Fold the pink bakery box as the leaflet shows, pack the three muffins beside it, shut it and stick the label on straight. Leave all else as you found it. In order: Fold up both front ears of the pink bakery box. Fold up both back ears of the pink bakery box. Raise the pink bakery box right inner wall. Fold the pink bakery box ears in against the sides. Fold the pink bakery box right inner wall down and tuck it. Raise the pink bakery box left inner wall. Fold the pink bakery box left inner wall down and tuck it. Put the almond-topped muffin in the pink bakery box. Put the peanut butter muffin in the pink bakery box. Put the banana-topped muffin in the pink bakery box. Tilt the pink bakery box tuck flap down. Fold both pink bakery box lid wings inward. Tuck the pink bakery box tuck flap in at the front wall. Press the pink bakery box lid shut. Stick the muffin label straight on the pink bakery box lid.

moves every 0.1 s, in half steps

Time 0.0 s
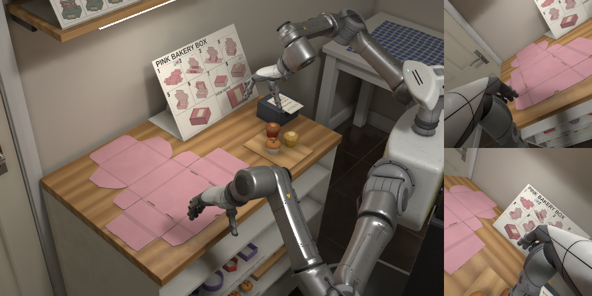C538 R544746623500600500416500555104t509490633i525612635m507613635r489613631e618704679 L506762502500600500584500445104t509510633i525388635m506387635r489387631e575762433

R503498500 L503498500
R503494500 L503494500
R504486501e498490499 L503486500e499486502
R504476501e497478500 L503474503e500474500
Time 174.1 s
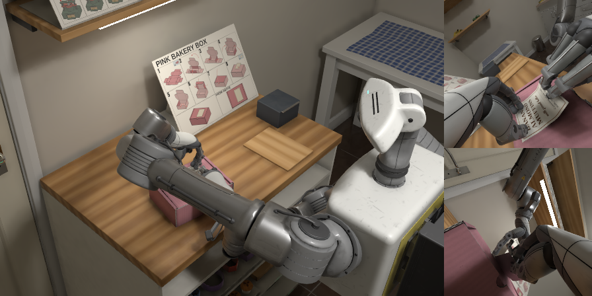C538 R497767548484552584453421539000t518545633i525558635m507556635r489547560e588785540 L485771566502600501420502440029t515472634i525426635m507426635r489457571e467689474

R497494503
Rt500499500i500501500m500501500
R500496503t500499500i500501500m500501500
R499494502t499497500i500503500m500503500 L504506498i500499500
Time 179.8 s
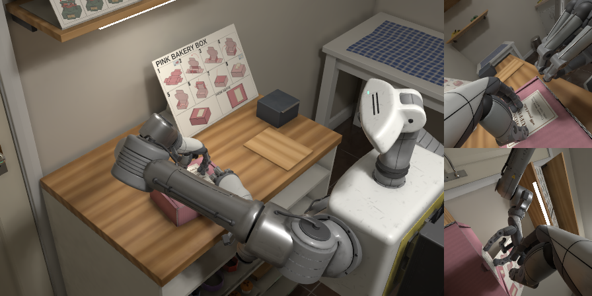C538 R510763541483552584453421539013t516536634i525565635m507565635r489543571e595790536 L490771559501600501420502440038t514476635i525422635m507422635r489457571e465685469

R565474519 L535484467
R565474519 L547490443t500499499
R564474516e547516499 L536502449
R560476515e547518489 L519512474
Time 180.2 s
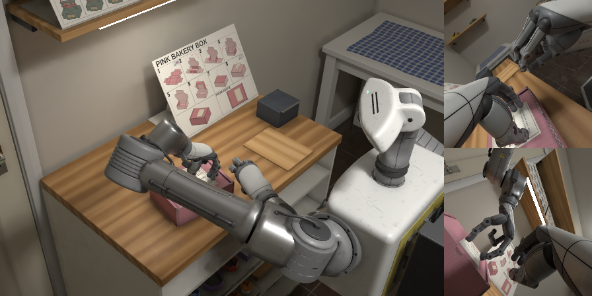C538 R524757545483552584453421539013t516536634i525565635m507565635r489543571e604793538 L497770551502600502420502440041t514478634i525421635m507421635r489457571e462680462

R537486512 L508516491
R513496506 L503514500t500499500
hold
L501508498
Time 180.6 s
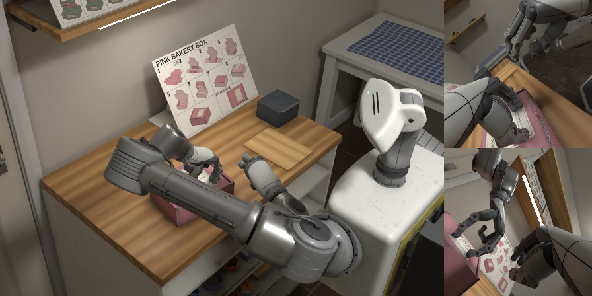C538 R529755547483552584453421539013t516536634i525565635m507565635r489543571e608794537 L498772550502600501420502440041t514478634i525421635m507421635r489457571e462681462

R500500500
hold
hold
Lt500498500
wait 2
L498486499t500501500i500498500m500497500
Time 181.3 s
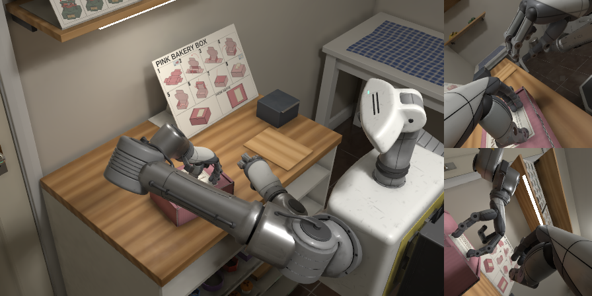C538 R528755547484552584453421539013t516536634i525565635m507565635r489543571e608794537 L498772549501600501420502440040t514477634i525421635m507421635r489457571e462681463

L493466492
L473454473t500502500
L451458450t500502500
L440462438
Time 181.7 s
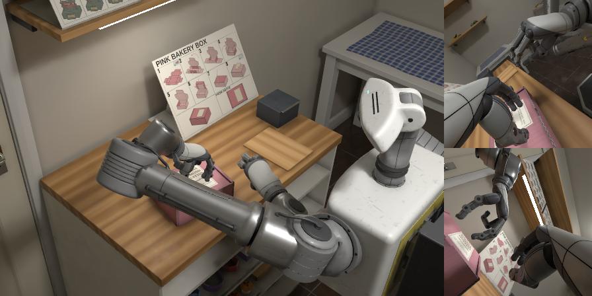C538 R528755547484552584453421539013t516536634i525565635m507565635r489543571e608794537 L490763542502600502420503440044t514479634i525419635m507418635r489457571e460676454

L437462438
L437462441
L439464442
L440464441
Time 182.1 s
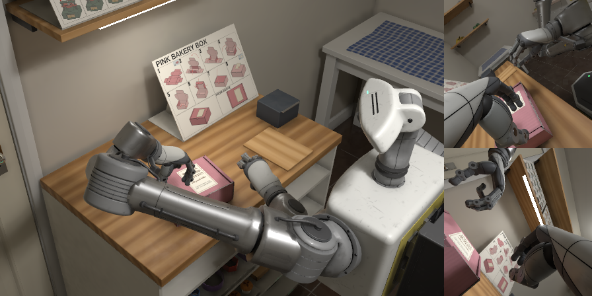C538 R528755547484552584453421539013t516536634i525565635m507565635r489543571e608794537 L476755529502600502420503440044t514480634i525419635m507418635r489457571e457672439

L444466445
L467478465
hold
L502498501
